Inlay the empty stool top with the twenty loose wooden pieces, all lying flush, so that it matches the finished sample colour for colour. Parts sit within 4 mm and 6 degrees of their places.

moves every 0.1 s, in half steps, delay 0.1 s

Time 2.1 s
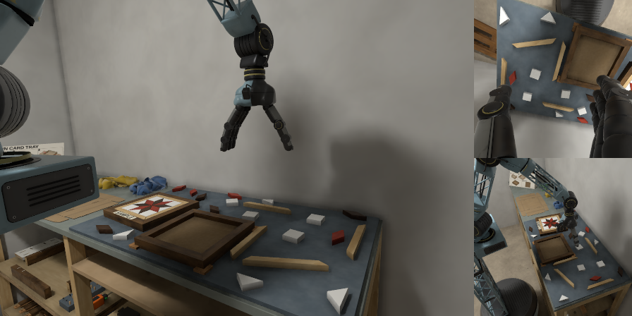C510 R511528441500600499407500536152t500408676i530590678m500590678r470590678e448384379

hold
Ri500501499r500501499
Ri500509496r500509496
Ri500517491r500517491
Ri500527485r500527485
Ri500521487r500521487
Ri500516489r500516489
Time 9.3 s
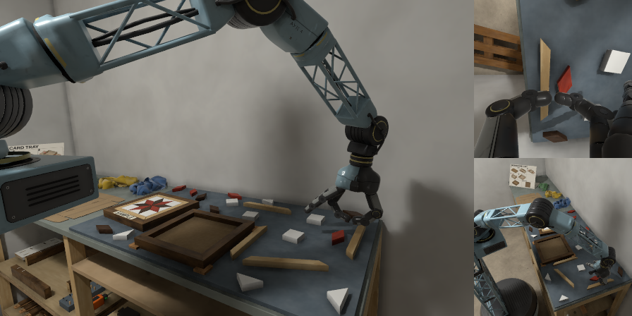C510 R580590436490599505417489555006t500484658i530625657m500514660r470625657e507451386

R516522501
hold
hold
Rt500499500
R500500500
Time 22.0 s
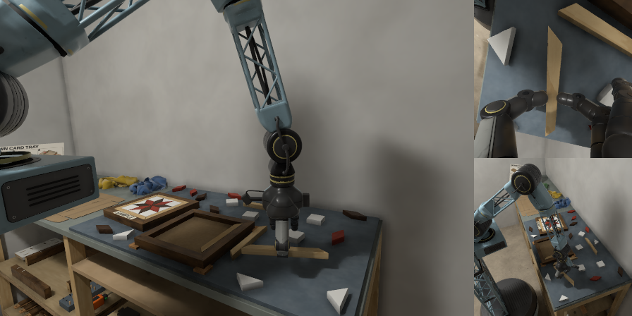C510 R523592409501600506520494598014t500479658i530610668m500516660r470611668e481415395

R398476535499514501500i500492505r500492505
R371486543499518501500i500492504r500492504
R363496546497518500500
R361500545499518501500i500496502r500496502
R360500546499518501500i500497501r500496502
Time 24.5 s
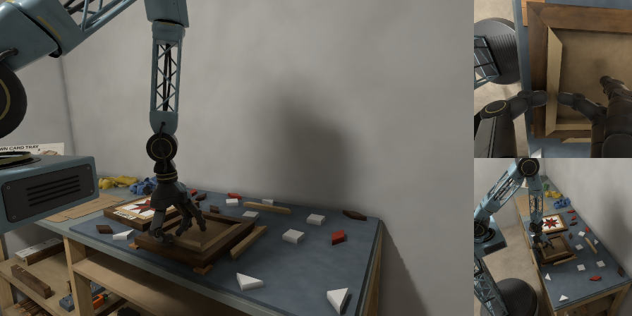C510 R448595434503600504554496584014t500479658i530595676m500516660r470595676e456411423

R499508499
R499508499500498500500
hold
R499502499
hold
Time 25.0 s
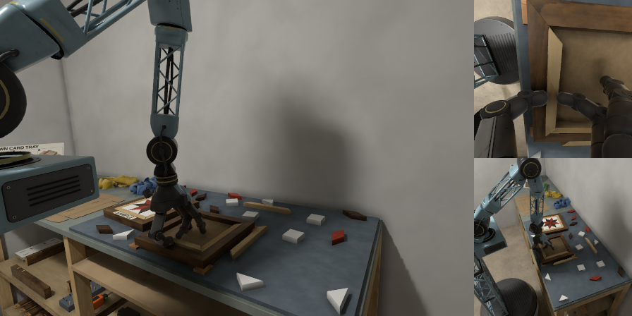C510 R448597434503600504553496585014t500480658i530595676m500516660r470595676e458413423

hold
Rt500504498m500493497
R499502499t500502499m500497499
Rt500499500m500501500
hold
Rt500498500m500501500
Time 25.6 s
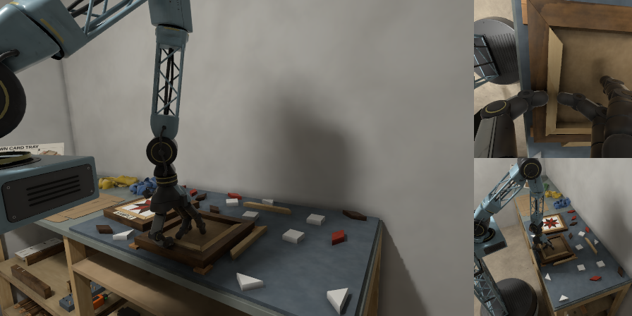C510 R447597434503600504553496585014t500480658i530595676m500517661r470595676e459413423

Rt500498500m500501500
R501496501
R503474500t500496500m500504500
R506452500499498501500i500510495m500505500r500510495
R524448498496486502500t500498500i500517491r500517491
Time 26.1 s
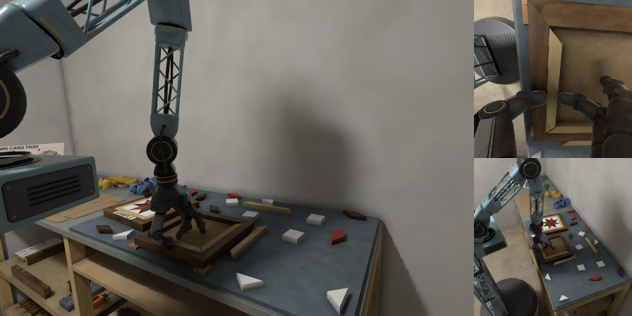C510 R448595434503600504553496585018t500477658i530595676m500519661r470595676e457411422

R549460497494470503500i500517490m500502500r500517490
R586476496492452503500i500516489m500500499r500516489
R614486490489436503500i500513490r500513490e467504529
R628492490484426502500i500510493r500511491e487520534
R633498491484424499500i500506495r500507494e506528531
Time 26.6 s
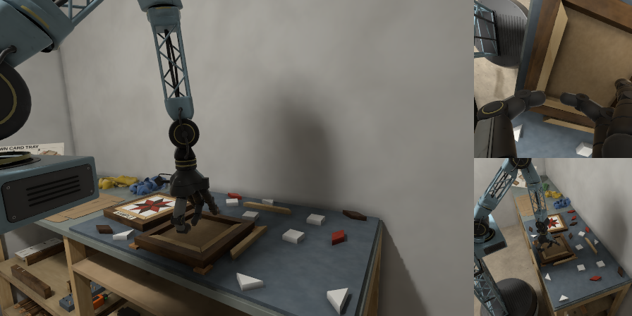C510 R464586433499600499523501597023t500475658i530617662m500522660r470617663e443403423

R634500489483422498500i500503497
R634500490484422496500
R634502490486424492500i500505496
R631506490487424490500i500505496
R627512488488426489500
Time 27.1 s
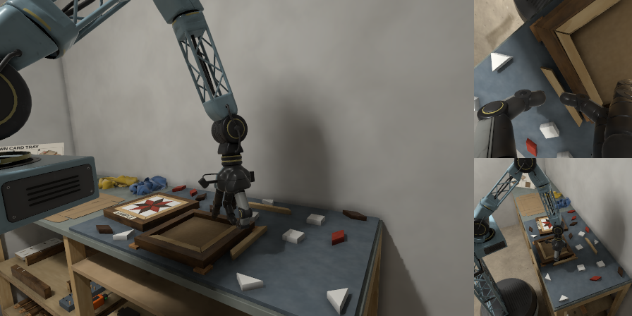C510 R498586430506599487455514588023t500475658i530620661m500522660r470624657e450411428

R614516490491432489500
R585516492494450492500
R554512496497468492500
R525506499500484494500
hold
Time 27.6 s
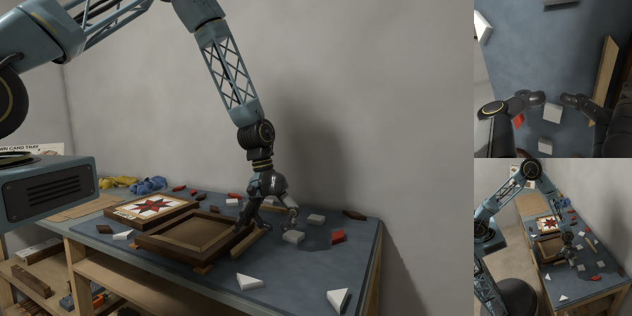C510 R524589427519597486419524553023t500475658i530624657m500522660r470624657e461418426

hold
hold
hold
hold
R500516500
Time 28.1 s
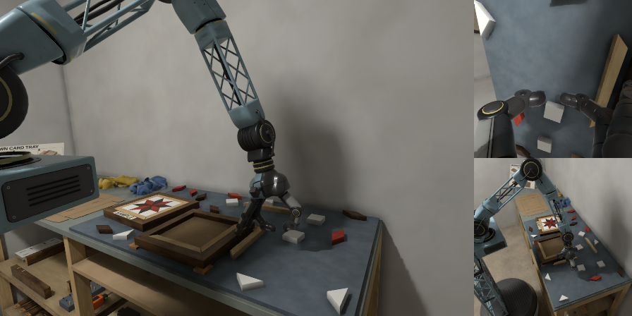C510 R525589427520597486418524552023t500475658i530624657m500522660r470624657e461418426

R499530501
R499532501
R500522500
R504512496
R511504491
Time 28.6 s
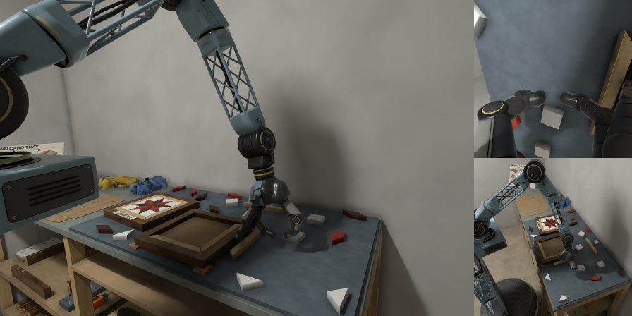C510 R525595427520597486418524552023t500475658i530624657m500522660r470624657e463422429

R522500488
R529498481
R533500479
R531500479
R525500482
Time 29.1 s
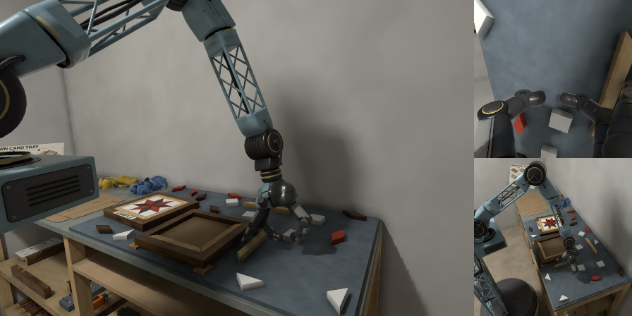C510 R531595424520597486418524552023t500475658i530624657m500522660r470624657e468423425

R517498488
R508498494
hold
R500500500
hold
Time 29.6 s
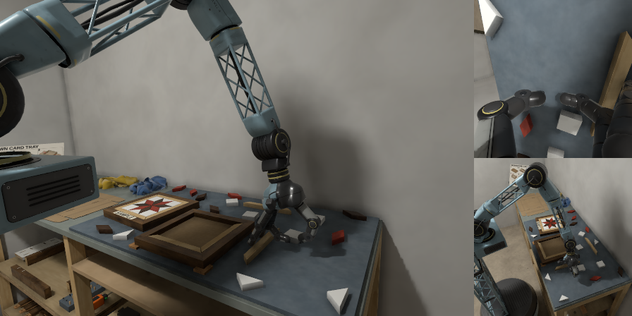C510 R534595421520597487418524552023t500475658i530624657m500522660r470624657e471423422

R500498500
R500482500e486490503
R499468501500504500500e479478499
R494464506501520501500
R492474506503538503500
R489484512504564504500
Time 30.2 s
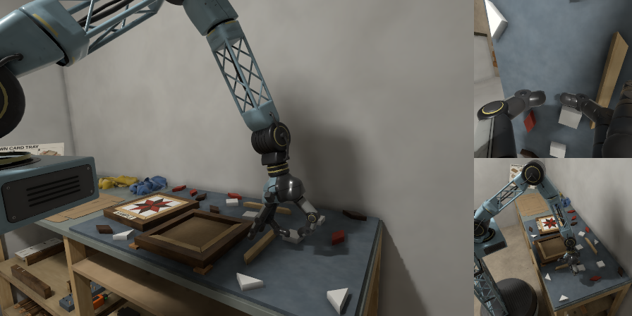C510 R534590422519597486421524556023t500475658i530625657m500522660r470624657e468420422

R482490516506584506500
R478496518507596507500
R478500515509600505500
R479500513509600503500e493514521
R476500513510600501500e489510520
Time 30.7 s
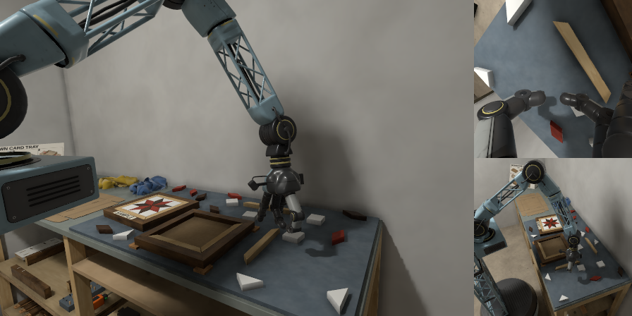C510 R529588425504599483479517596023t500475658i530625657m500522660r470624657e465422427

R476500516510600498500e489504514
R476500513510600496500e488500510
R476500513510600496500e483498512
R473500513508600494500
R476500513507600493500
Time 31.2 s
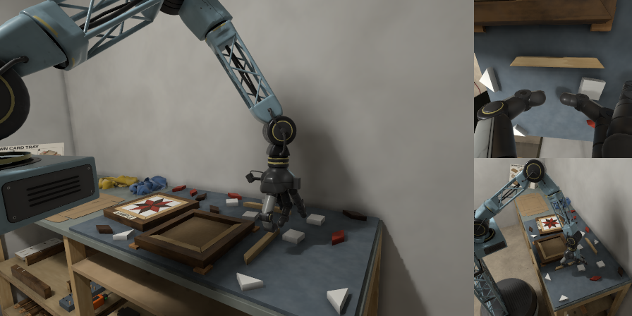C510 R523588429495600493564508576023t500475658i530625657m500522660r470624657e461423431

R475500515505598491500
R474502516504598490500
R472506515501598490500e447514549
R472516515500596492500
R478522515497588492500
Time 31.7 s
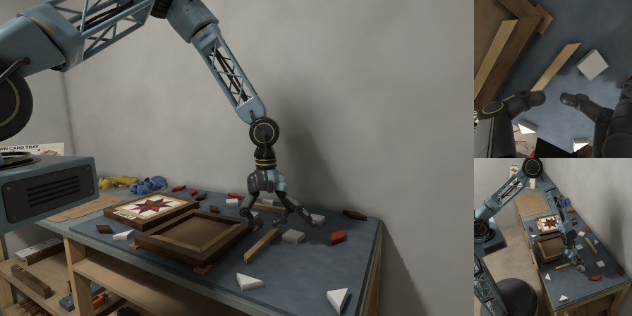C510 R516588433501600499600499496023t500475658i530625657m500522660r470624657e451423439

R485528510497566494500
R489528506498542496500
R494520503500520497500
hold
hold
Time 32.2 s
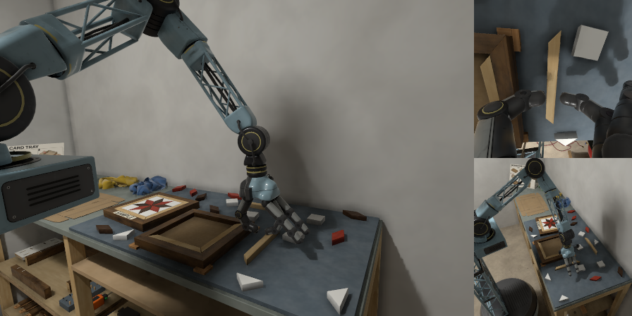C510 R513594435505600496584494446023t500475658i530625657m500522660r470624657e443431449

hold
R501514499
R503526500500500500500
R503532500e514524508
R501528499t500502500m500499500
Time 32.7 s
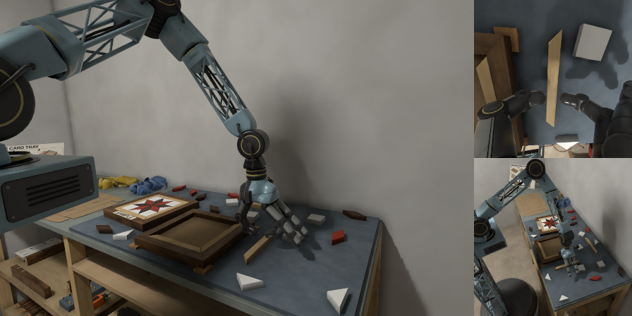C510 R513597435505600496584493447023t500475658i530625657m500522660r470624657e444433450

R499520499t500505500m500495500
R500510500
Rt500504500m500495500
Rt500503500m500495500
Rt500503500m500495500
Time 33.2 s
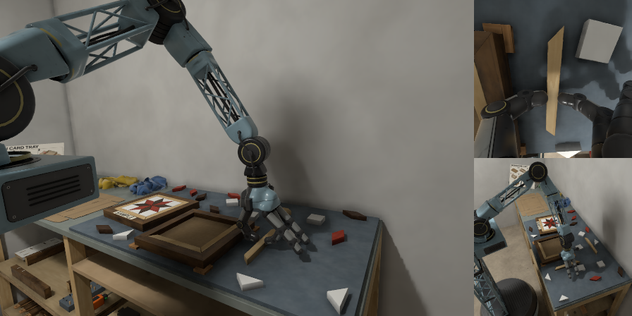C510 R513601435505600496584494447015t500480658i530625657m500517660r470624657e447436451

Rt500500499m500498499r500499501
Rt500502498i500497503m500495497r500495505
Rt500503497i500493506m500493495r500493506
R500496500i500492506r500492506
R500466500t500506497i500492506m500492496r500492506
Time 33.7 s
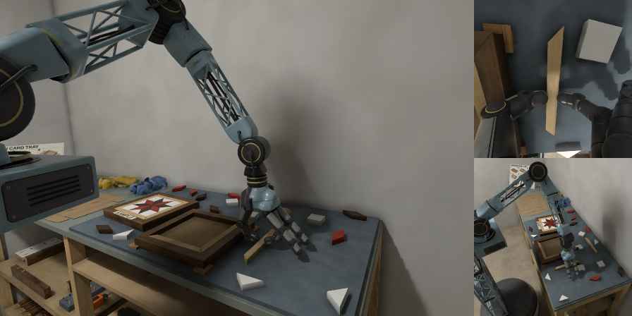C510 R513601435505600496584494446014t500479658i530622660m500516660r470621661e447436451

R500436503500498500500i500492506r500492506
R490430510500490500500i500492505r500492505
R478446520500476500500i500492505r500492505
R457464545499450501500i500492505r500492505e456460491
R438474568499426501500i500492505r500492505e454462490
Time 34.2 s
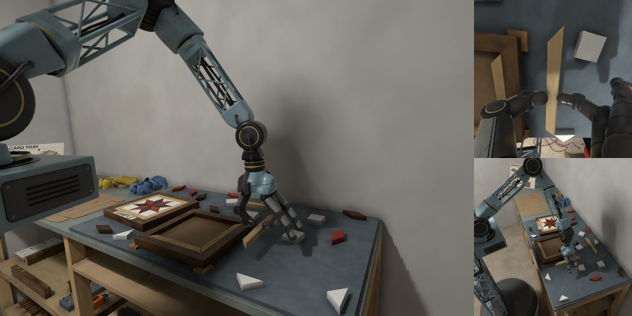C510 R511589437506600497588494453014t500479658i530608669m500516660r470608669e440426448

R421488583499410501500i500492505r500492505e459464488
R416496588499404501500i500493504e470468488
R415502590499400501500e476476491
R416506591500400503500e480484495
R419518586500404503500e490498502
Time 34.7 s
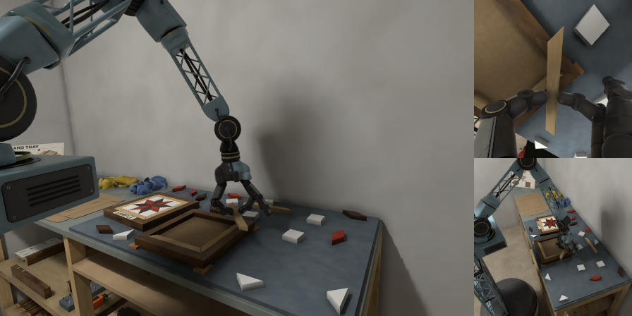C510 R492586458506600500595495530014t500479658i530599675m500516660r470599675e430417445

R427526580500414503500e497508509
R445526561501434501500e503512508
R463520539501458501500e504510507
R482510516501480501500
hold
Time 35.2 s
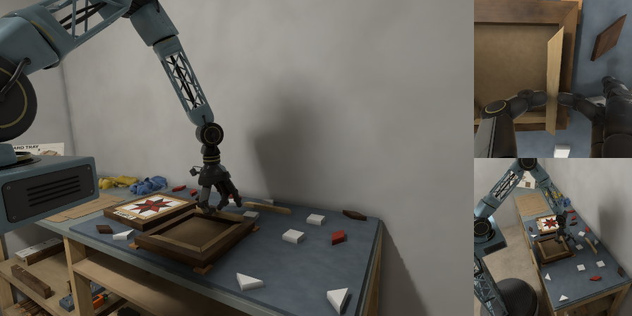C510 R476591475503600503555496583014t500479658i530598675m500516660r470598676e428419447

hold
hold
hold
R500506500
R500510500
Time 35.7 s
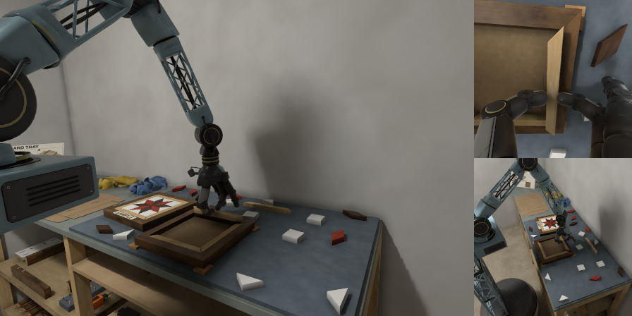C510 R475592476503600503553496585014t500479658i530598675m500516660r470598676e429419447

R500512500
R500508500
R499508499
R500508500
R501510499
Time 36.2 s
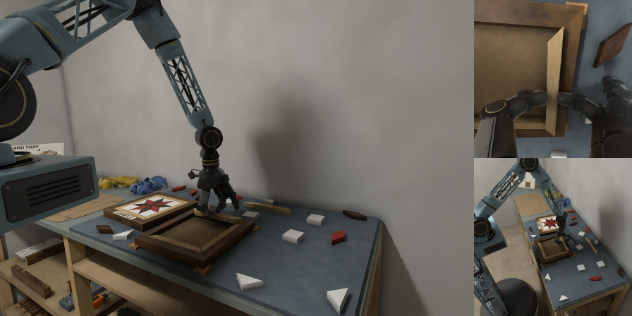C510 R475594476502600503553496585014t500479658i530598675m500516660r470598676e430421448

R503510500
R500510500
R500508503
R500506500499500499500
hold
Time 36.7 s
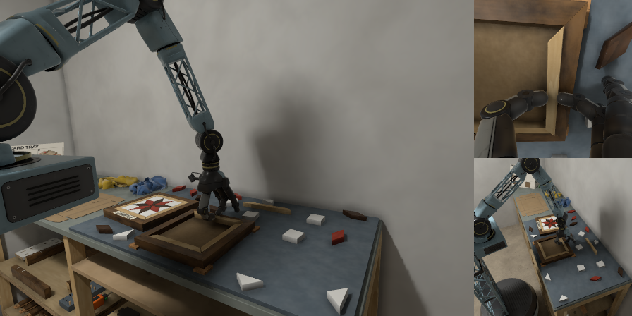C510 R475597476502600503553496584014t500479658i530598675m500516660r470598676e432423449

R500500500
hold
Rt500505498i500499500m500493497r500501499
Rt500502499m500497499r500500499
R500502500t500499500i500501500m500500499r500500501
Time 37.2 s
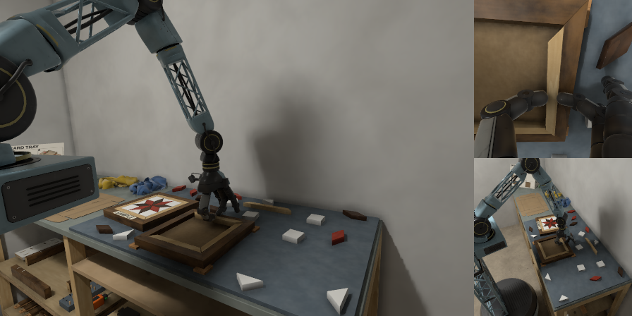C510 R475597476503600502553496584014t500480658i530597676m500516660r470598675e431423449

Ri500501500m500501500r500500501
Rr500499501
Rt500498500i500506497m500504500r500505496
Ri500514491r500513492
R500498500t500501500i500515491m500501500r500524484
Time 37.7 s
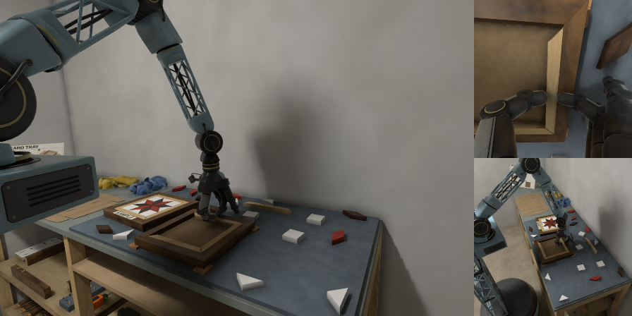C510 R475598476503600502553496585017t500478658i530601674m500518660r470597677e431423449

R500480500t500498500i500514491m500503500r500519487
R501456501i500513490
R519446507497502503500i500507494r500506495
R540456516492502506500i500508493r500505496
R576474531485500510500t500499500i500508493r500505496
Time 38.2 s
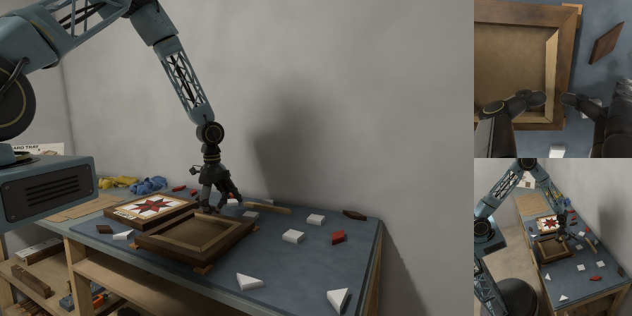C510 R478589477502600502554498584022t500476658i530618663m500522660r470614666e428419447

R601486541479500513500i500505496r500505496
R616498544479502513500i500504496r500505496
R611508542479502513500i500501499r500505496e558602541
R600516537483502512500r500505496e562604534
R577516529486502509500r500505495
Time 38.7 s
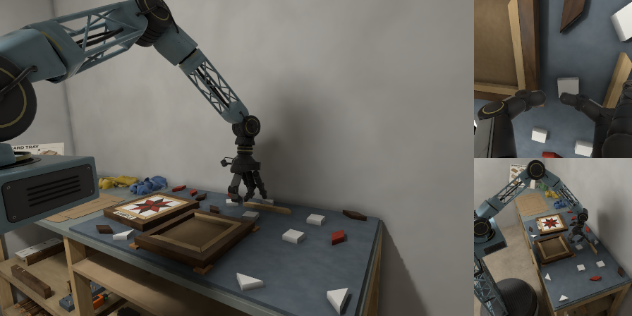C510 R503587487491598484554519582023t500476658i530624657m500522660r470620661e435436456

R551512518492500506500r500504496
R526506508r500504496
Rr500503497
hold
hold
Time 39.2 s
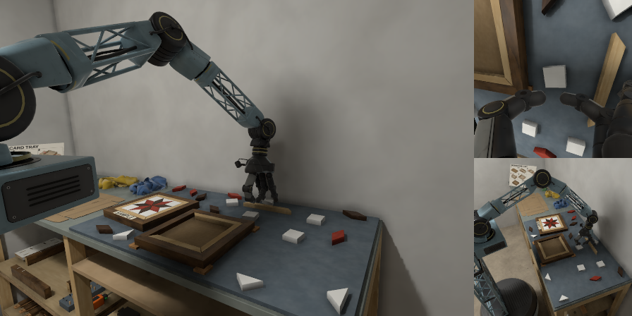C510 R512589490487597479553525581023t500476658i530624657m500522660r470620661e444450459

R499514501r500503497
R500528500r500503497
R500532500r500503497
R500524500r500507494
R494512494
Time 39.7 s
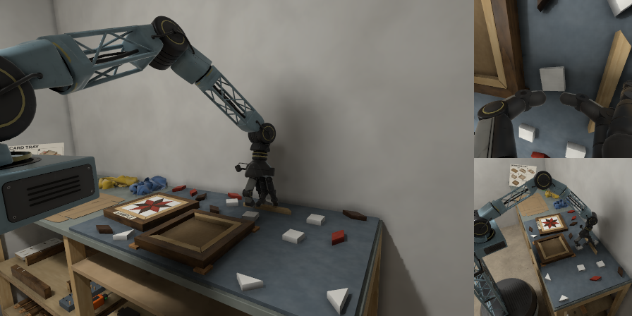C510 R512594490487597479554525581023t500476658i530624657m500522660r470618663e445452460

R491504489r500507494
R487500479r500503497
R482500472
R482500475
R488498483
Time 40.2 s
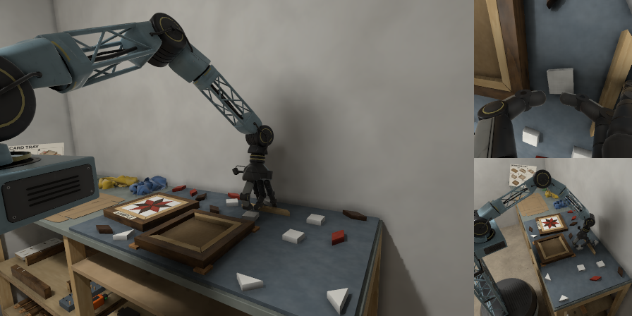C510 R509596486487597479553524581023t500476658i530625657m500522660r470624657e444450459

R494498492
R498500496
hold
hold
R500482500
R503466503
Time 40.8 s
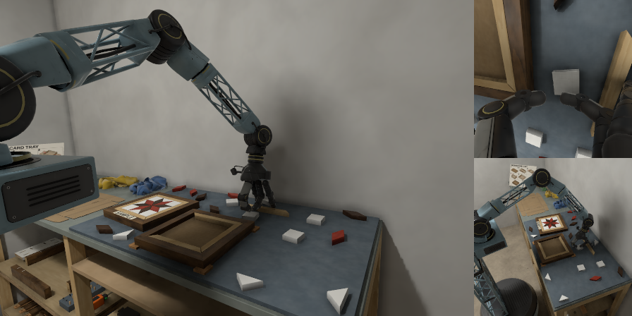C510 R508595484487597479553524581023t500476658i530625657m500522660r470625657e443448459

R510462515503500497500
R521474531507500496500
R534486551513500493500e503502500
R544496567517500488500e509514503
R547508572518500487500e513522504
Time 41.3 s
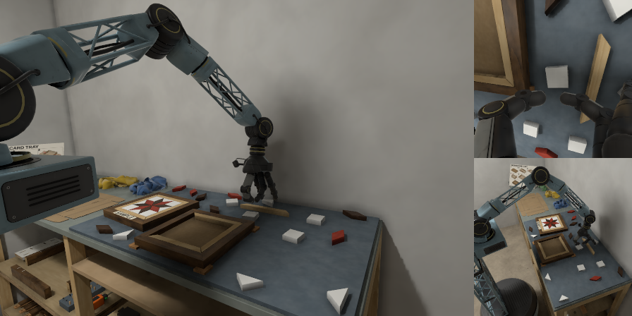C510 R512588490490598484554519582023t500476658i530624657m500522660r470625657e443445458

R546518568520500488500e518528504
R535526553515500490500e518528504
R523530533510500493500e516526504
R510520515e510514501
R503508506504500498500e503504500
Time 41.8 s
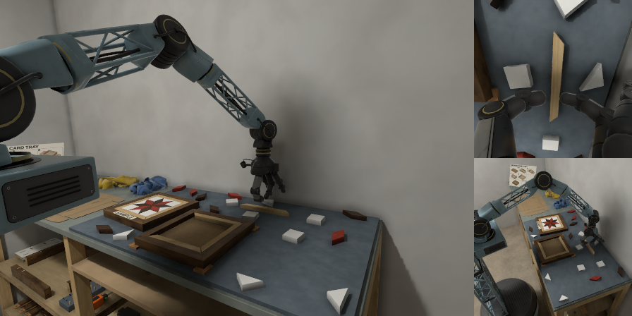C510 R522593505499600496555504583023t500476658i530624657m500522660r470625657e447452459

hold
hold
R500500500
hold
R501508499501500499500
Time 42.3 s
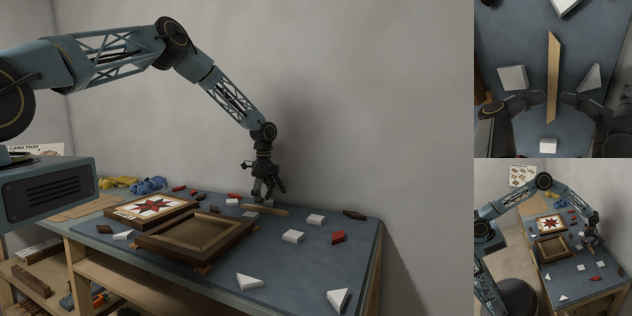C510 R523594506499600498555502583023t500476658i530624657m500522660r470625657e447453459

R500522500506500497500
R500532500506500497500
R499532499
R499524499t500504500m500497500
R500514500t500505500m500495500
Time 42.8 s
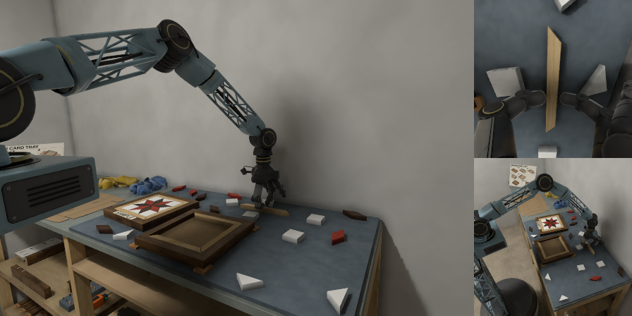C510 R523601506501600500555499583023t500476658i530624657m500522660r470625657e448455459

R500506500
Rt500504500m500495500
Rt500503500m500495500
R500500500t500499499m500499499
Rt500501498i500498502m500496497r500497502
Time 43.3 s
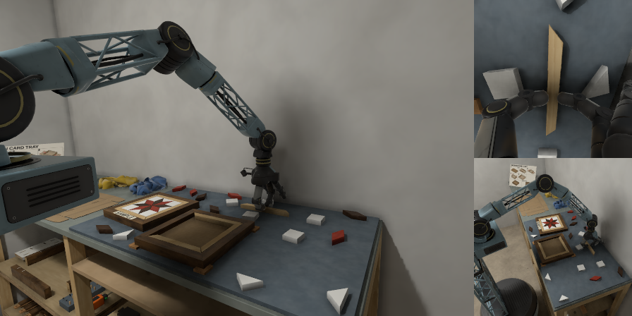C510 R523602506501600500555499583014t500480659i530624657m500517661r470625657e449456459

Rt500503497i500494505m500494496r500493506
Ri500493506m500493497r500493506
R500482500t500505498i500492506m500492497r500492506
R500450500i500492506r500492506
R491430497501504499500i500492506r500492506
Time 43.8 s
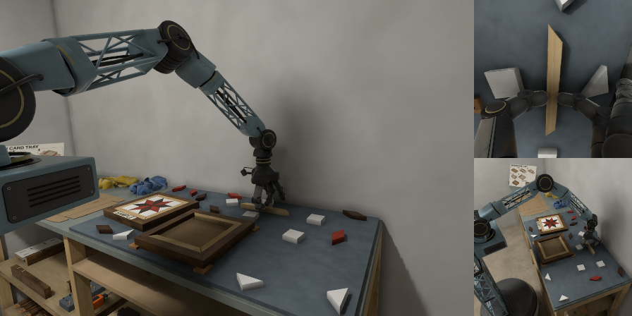C510 R523600506501600500555499583014t500480658i530616664m500517660r470616664e448455459

R480434492500510500500i500492505r500492505
R454454479499524501500i500492505r500492505
R424468464499542501500i500492505r500492505e429442505
R394480452500556500500i500492505r500492505
R380490446497564500500i500493504r500492504
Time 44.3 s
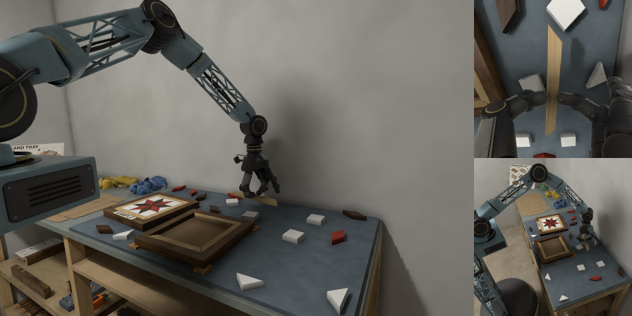C510 R511587501501600501572498569014t500480658i530605672m500517660r470604672e439441457

R375498442497568500500
R376500442499568501500
R374500441499568501500i500498500r500497501e404462497
R374500441497568503500e404468497
R373502442497568503500i500498501e405470492
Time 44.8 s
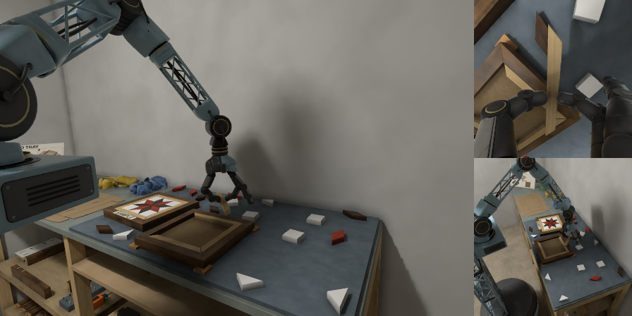C510 R479586486502600500599498515014t500480658i530598675m500517660r470596676e414427457

R373504442500568503500i500497501e412470488
R377514441499566501500
R384524445499562501500
R403528454499552501500
R434524468499536501500
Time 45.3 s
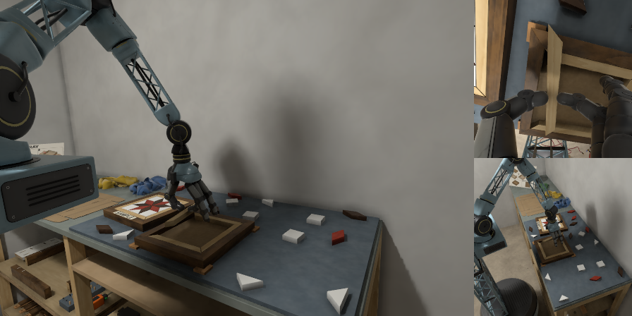C510 R448589471501600500590499457014t500480658i530594676m500517660r470595676e393420454

R463516481499520501500
hold
hold
hold
R500502500500500503500
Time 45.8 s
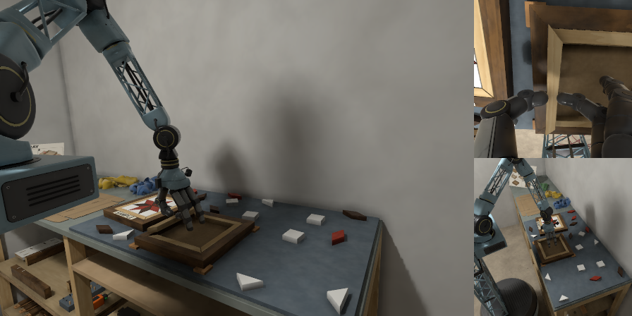C510 R441592468501600499584499446014t500480658i530594676m500517660r470595676e389420454

R500506500
R500510500500498503500
R500510500
R500510500
R501508499
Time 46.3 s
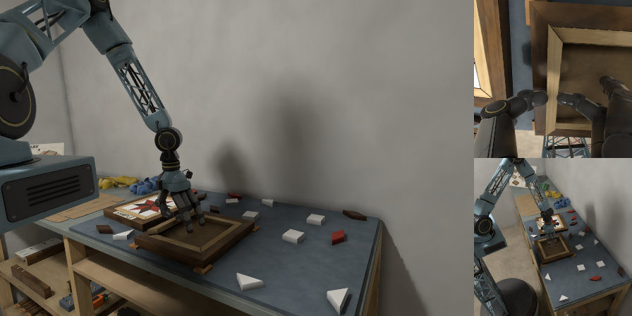C510 R441594468499600499584501446014t500480658i530594676m500517660r470595676e391421455

R500508500
R500508500
R499510501
R499510501
R499506501
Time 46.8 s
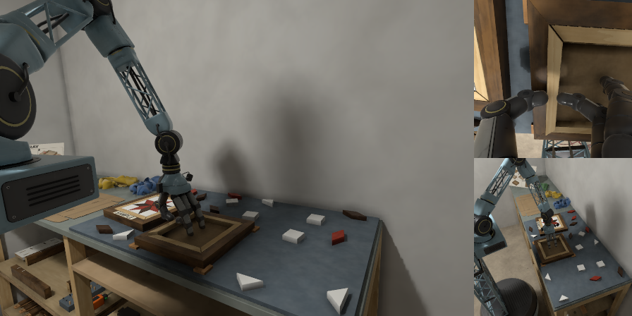C510 R441597468499600499584501446014t500480658i530594676m500517660r470595676e392423456

hold
hold
R500502500t500503499m500496498
R500504500t500501500m500499500
Rt500499500m500501500
hold
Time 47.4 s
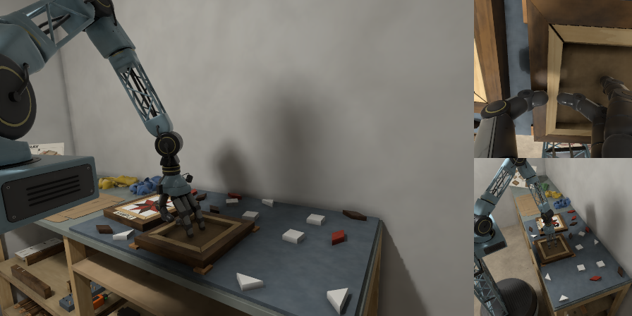C510 R441597468499600499584501446014t500480658i530594676m500517660r470595676e393424456

Rt500498500m500502500
Rt500497500
R500496500
R500480500t500494500m500504500
R503460503t500492500i500514493m500508500r500514493e470478482
R515450519500494500500t500490500i500520489m500510500r500520489
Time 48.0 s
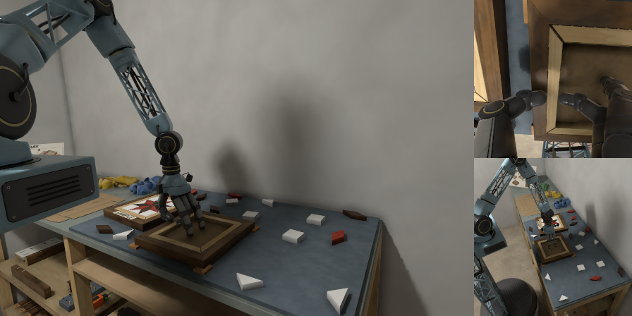C510 R441596468499600499584501446020t500477658i530594676m500519660r470595676e392423456

R531452540499488499500t500490501m500511500r500520488
R556468572499480499500t500489504i500515489m500512503r500516489
R572482593499474499500t500492504i500512491m500509504r500511491
R582494605499470499500i500510493r500507494e524550536
R585498608501468499500t500498501m500502501e532556539
